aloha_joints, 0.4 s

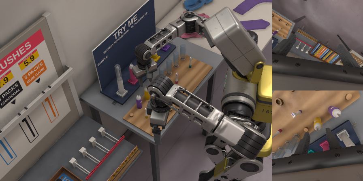R joints 84 29 -87 87 85 -90 105, 487 -112 141, 0 0 -100, 73 69 0, 43. L joints 11 138 16 100 143 -103 19, 292 341 476, 0 0 -100, 0 100 0, 110. Torso joints 425. Base. Camera 114 1000 1514, 23 -59 -77, -96 -27 -8
[0.191, 2.406, 0.275, 1.741, 2.500, -1.805, 0.327, 1.00, 1.465, 0.498, -1.515, 1.521, 1.480, -1.573, 1.833, 0.39, 0.425, 0.000, 0.000, 0.000]

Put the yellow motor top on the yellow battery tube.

[0.190, 2.406, 0.275, 1.740, 2.500, -1.805, 0.327, 1.00, 1.420, 0.494, -1.531, 1.508, 1.443, -1.532, 1.826, 0.39, 0.425, 0.000, 0.000, 0.000]
